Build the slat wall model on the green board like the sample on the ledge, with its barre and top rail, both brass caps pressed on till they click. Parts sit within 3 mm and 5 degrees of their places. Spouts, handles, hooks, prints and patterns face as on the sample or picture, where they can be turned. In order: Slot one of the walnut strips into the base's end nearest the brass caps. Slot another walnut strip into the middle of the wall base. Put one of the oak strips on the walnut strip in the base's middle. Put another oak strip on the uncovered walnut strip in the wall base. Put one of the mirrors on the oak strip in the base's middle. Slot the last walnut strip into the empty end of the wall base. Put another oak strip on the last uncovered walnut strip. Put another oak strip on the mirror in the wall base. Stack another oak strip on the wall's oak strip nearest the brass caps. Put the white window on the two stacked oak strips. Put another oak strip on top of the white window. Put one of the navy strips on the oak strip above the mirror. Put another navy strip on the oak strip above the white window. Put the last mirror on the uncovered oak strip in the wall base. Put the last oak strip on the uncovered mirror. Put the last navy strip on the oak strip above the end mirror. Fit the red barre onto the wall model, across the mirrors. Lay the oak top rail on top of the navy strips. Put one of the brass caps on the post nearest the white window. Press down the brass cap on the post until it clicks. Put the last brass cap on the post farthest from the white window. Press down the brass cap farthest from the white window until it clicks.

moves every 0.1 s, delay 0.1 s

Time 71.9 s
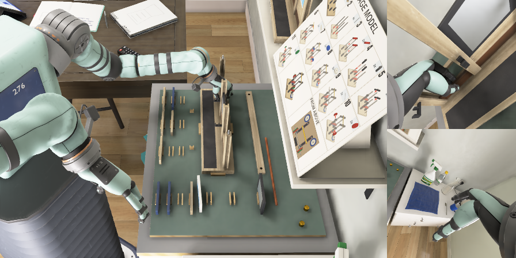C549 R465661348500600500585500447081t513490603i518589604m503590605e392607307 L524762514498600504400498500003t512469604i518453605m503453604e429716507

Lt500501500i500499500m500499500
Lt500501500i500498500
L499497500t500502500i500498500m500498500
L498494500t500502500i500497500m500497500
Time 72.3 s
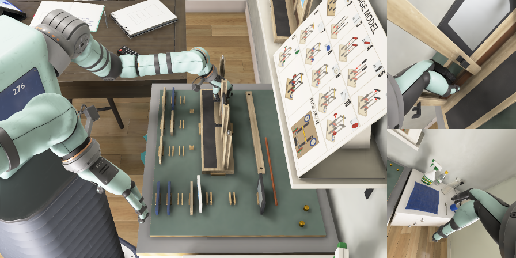C549 R465661348500600500585500447081t513490603i518589604m503590605e392607307 L524762514498600504400498500007t512471604i517452606m503452605e429716507

L498486500t500506500i500493500m500494500
L497480499i500492500m500494500
L488481497t501505500i500494500m500495500
L477485497e479502502
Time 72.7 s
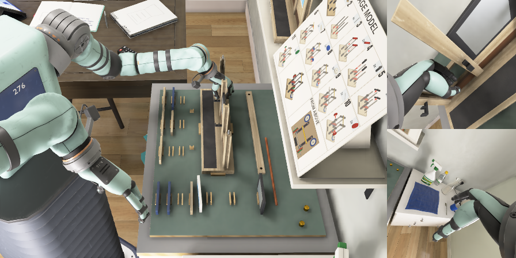C549 R465661348500600500585500447081t513490603i518589604m503590605e392607307 L523756514498600504400498500018t512476604i518445606m503446605e426715509

L466492500499500499500
L457498504
L453501506499500500500
L453503507498500500500
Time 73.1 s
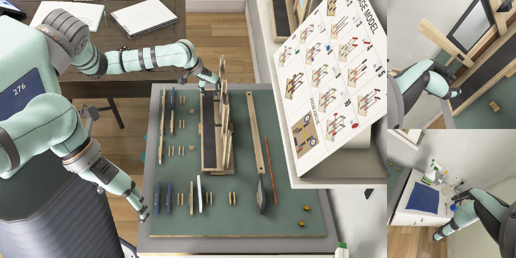C549 R465661348500600500585500447081t513490603i518589604m503590605e392607307 L507754514499600504400499500021t513477604i518443606m503444605e409715510

L454504508
L454503508499500500500e457491494
L454504508499500500500e458490492
L455505508498500500500e460488492
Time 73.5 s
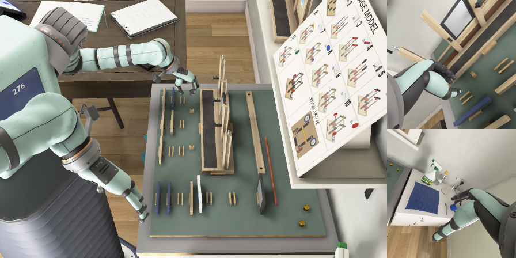C549 R465661348500600500585500447081t513490603i518589604m503590605e392607307 L487756518500600502400500500021t513477604i518443606m503444605e390711508

L460507507
L468508506e473486497
L481507504500500500500e484487503
L492503501e494491506
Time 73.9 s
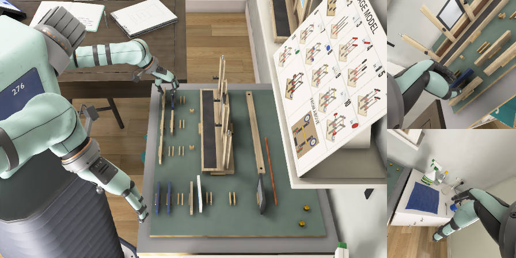C549 R465661348500600500585500447081t513490603i518589604m503590605e392607307 L471760521500600500400500500021t513477604i518443606m503444605e378705506

L498500500
hold
hold
hold
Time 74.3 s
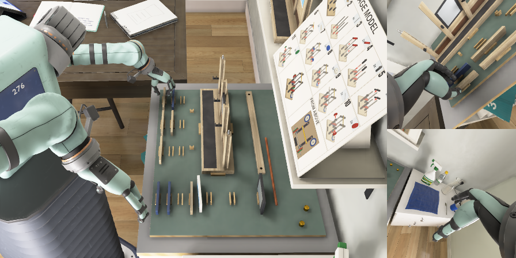C549 R465661348500600500585500447081t513490603i518589604m503590605e392607307 L471761521500600500400500500021t513477604i518443606m503444605e377704507

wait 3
L500499499
hold
L500498500
hold
hold
L499506499t500496501i500506500m501504501
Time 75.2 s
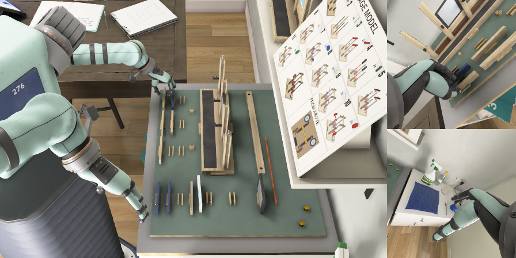C549 R465661348500600500585500447081t513490603i518589604m503590605e392607307 L471761521500600500400500500021t513477604i518443606m503444605e378704507

L498512499
L498512500t500495500i500506500m500505500
L499508499t500494500i500506500m500506500
L500504499t500494500i500506500m500506500
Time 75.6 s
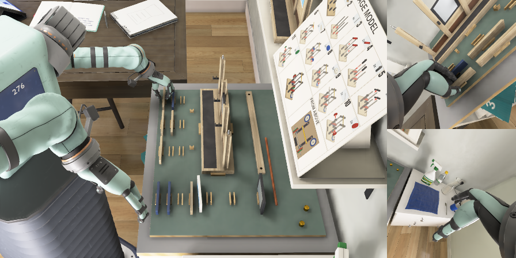C549 R465661348500600500585500447081t513490603i518589604m503590605e392607307 L470766521500600500400500500011t513472605i518450606m503449605e378706506

L501500500t500495500i500507500m500505500
Lt500496499i500502499m500501499
Lt500494498i500505498m500502499
Lt501488495i499507496m500503498
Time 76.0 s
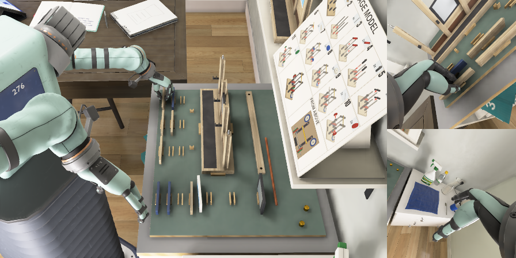C549 R465661348500600500585500447081t513490603i518589604m503590605e392607307 L471766521500600500400500500005t513470605i518453606m503452605e379706506

L499497499t501485495i499510496m500505498
L499491499t501486495
L501483500i500510496
L510474499
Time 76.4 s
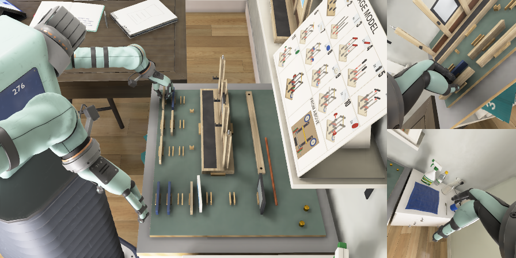C549 R465661348500600500585500447081t513490603i518589604m503590605e392607307 L471763521500600500400500500003t513468604i518453606m503452605e378705507

L520469497499500500500
L528465497498500500500
L534463497e528498521
L537463496499500500500
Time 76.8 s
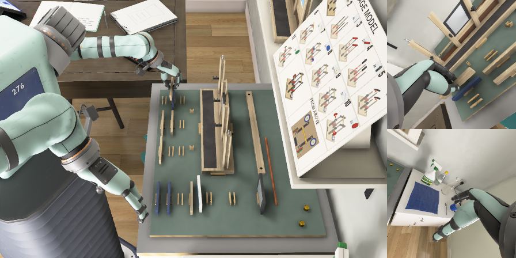C549 R465661348500600500585500447081t513490603i518589604m503590605e392607307 L483748520500600499400500500003t513468604i518453605m503452605e387703515

L537463495498500499500
L536462496498500499500
L535463496
L535463496499500500500
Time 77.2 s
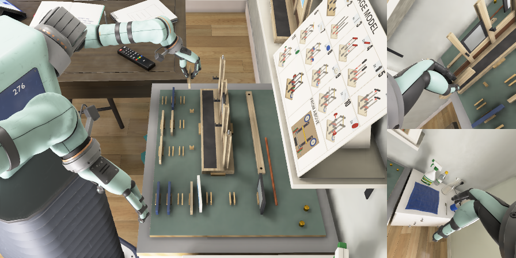C549 R465661348500600500585500447081t513490603i518589604m503590605e392607307 L499733518500600496400500500003t513468604i518453605m503452605e404699525

L536462496498500500500e541485515
L536463496
L535464495499500499500
L532469496499500499500
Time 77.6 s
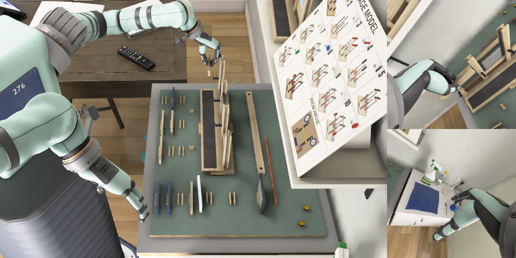C549 R465661348500600500585500447081t513490603i518589604m503590605e392607307 L516717516499600494400499500003t513468604i518453605m503452605e422691531

L527476497
L516486498
L506494499
hold
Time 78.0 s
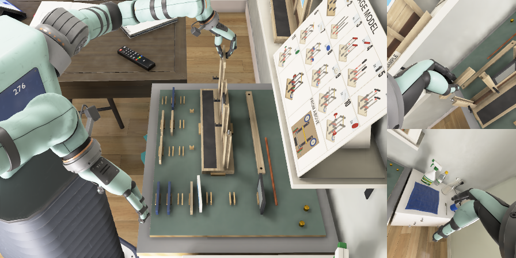C549 R465661348500600500585500447081t513490603i518589604m503590605e392607307 L524711515500600493400500500003t513468604i518453605m503452605e431686532

hold
hold
hold
L499506498500500501500t502487495m501506497
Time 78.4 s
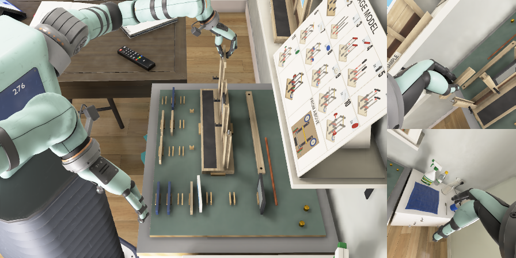C549 R465661348500600500585500447081t513490603i518589604m503590605e392607307 L524711515500600493400500500003t513468604i518453605m503452605e431686532

L499514496501499502500
L499517496502498503500
L498516496502498503500
L498512498
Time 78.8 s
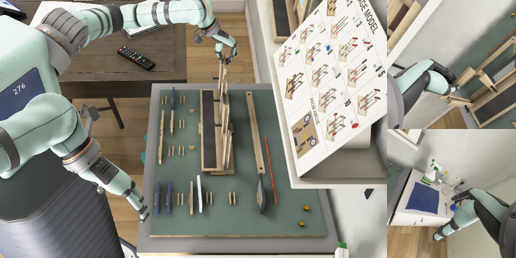C549 R465661348500600500585500447081t513490603i518589604m503590605e392607307 L524719514496600495400496498003t513468604i519453605m504453605e432688531

L498508500
L498505501
L499504501e500507496
L499504500502500500500
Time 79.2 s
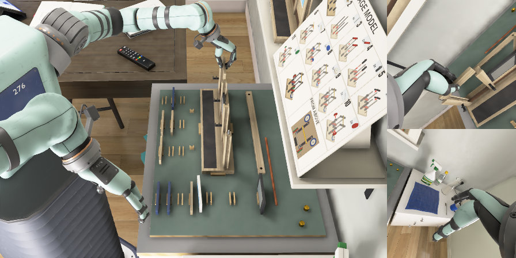C549 R465661348500600500585500447081t513490603i518589604m503590605e392607307 L524722514496600496400496498003t513468604i519453605m504453605e431690530

L499505499503500500500
L499505498504500500500
L499505498505500500500
hold
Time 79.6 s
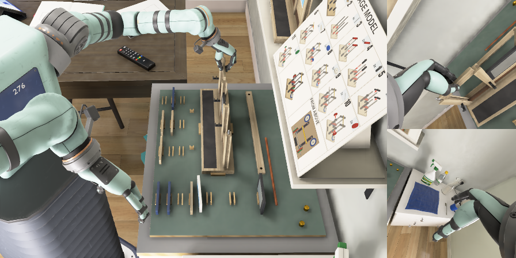C549 R465661348500600500585500447081t513490603i518589604m503590605e392607307 L524725514495600501400495497003t513469604i519454605m504453605e432692529

L499499499501500499500
hold
hold
L498506499
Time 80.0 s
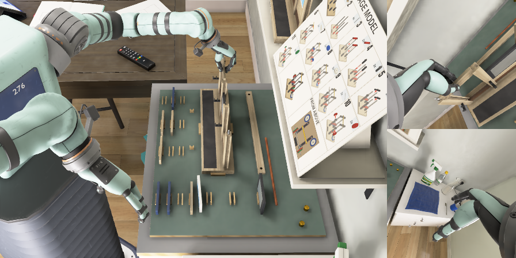C549 R465661348500600500585500447081t513490603i518589604m503590605e392607307 L524726514496600503400496497003t513469604i519454605m504453605e432692528

L498516499
L499527499
L499535500501500500500
L499540499
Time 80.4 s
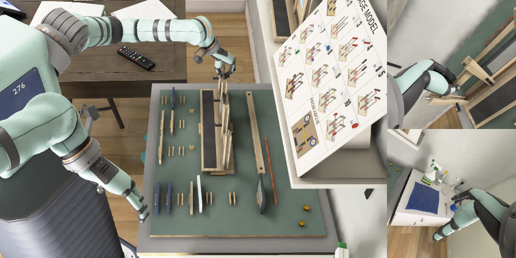C549 R465661348500600500585500447081t513490603i518589604m503590605e392607307 L524737514496600503400496497003t513469604i518454605m504453605e430698525

L499540499
L499535500t503486495m500505498
L498529499
L498518499
